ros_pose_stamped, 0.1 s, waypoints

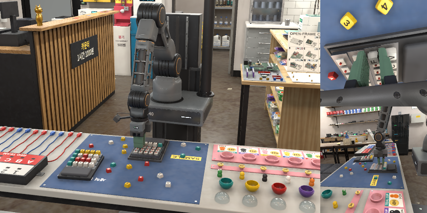R 399 -24 37, 1 0 -100, -100 -9 -1, 20. Base. Camera 1700 434 651, -91 -26 -31, -28 96 0
pose: {position: {x: 0.3989, y: -0.0242, z: 0.0369}, orientation: {x: -0.738, y: 0.675, z: -0.003, w: 0.001}}
gripper: {position: 0.0200}
base: {forward: 0.0000, left: 0.0000, turn_left: 0.000}

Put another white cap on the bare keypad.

pose: {position: {x: 0.4011, y: -0.0242, z: 0.0499}, orientation: {x: -0.742, y: 0.671, z: -0.003, w: 0.002}}
gripper: {position: 0.0202}
base: {forward: 0.0002, left: 0.0000, turn_left: 0.000}
